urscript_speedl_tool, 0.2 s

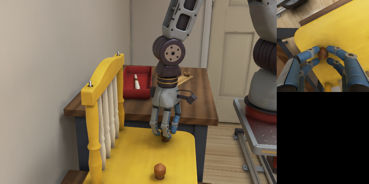R 84 427 774, 0 100 0, -52 0 -86, 17, tips 18 -15 146, 18 17 146, -18 18 146, -18 -17 146. Base. Camera 1191, 0 36 93, 100 0 0

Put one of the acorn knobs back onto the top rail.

speedl(in_tool([0.000, 0.002, 0.029, 0.00, 0.00, -0.15]), a=5)
rq_move(235)
set_thumb([0.000, 0.014, 0.001])
set_index([0.000, -0.013, 0.000])
set_middle([0.000, -0.014, 0.000])
set_ring([0.000, 0.014, 0.000])
set_base([0.000, 0.000, 0.00])
